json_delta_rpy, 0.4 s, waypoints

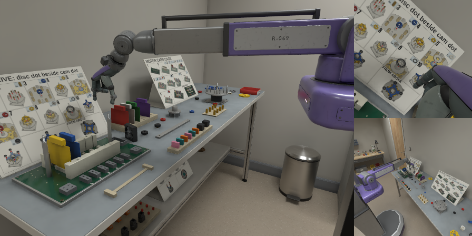R 820 111 167, -1 0 -100, 98 -20 -1, 45, tips 15 3 122, 15 91 122, 6 36 87, -8 31 78, -18 32 70. Base. Camera 285 866 394, 30 -90 -32, -95 -32 2

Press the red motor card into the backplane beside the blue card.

{"arm": {"position": {"x": 12.9, "y": -131.5, "z": -20.2}, "rotation": {"roll": -0.3, "pitch": -1.2, "yaw": -0.4}, "grip": 0.48, "thumb": {"thumb_x": -0.1, "thumb_y": -0.1, "thumb_z": 0.0}, "index": {"index_x": -0.1, "index_y": 0.1, "index_z": 0.0}, "middle": {"middle_x": 0.2, "middle_y": -0.2, "middle_z": -0.7}, "ring": {"ring_x": 0.0, "ring_y": -0.5, "ring_z": -0.8}, "little": {"little_x": 0.3, "little_y": 0.2, "little_z": 0.1}}}
